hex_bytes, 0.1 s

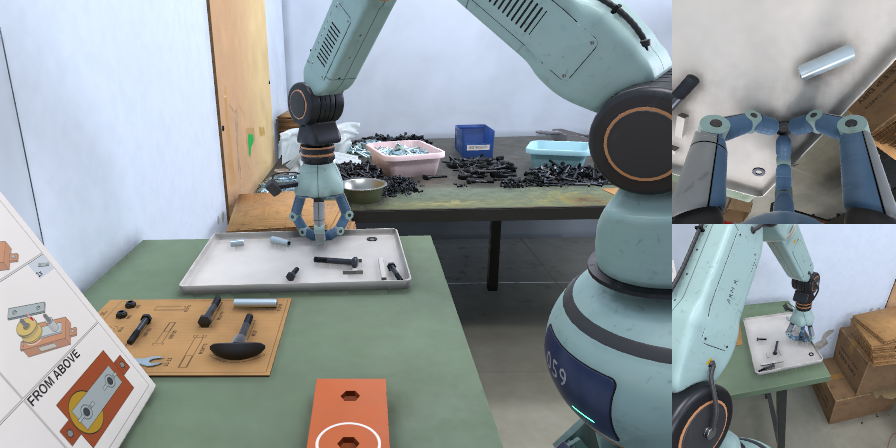R -38 344 982, 0 100 0, 1 0 100, 14, tips 0 -15 132, 13 7 132, -13 7 132. Base. Camera 351, -1 30 95, 100 3 0

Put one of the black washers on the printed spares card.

8077F67A2800800800FFF800800800800800800800800800800800800
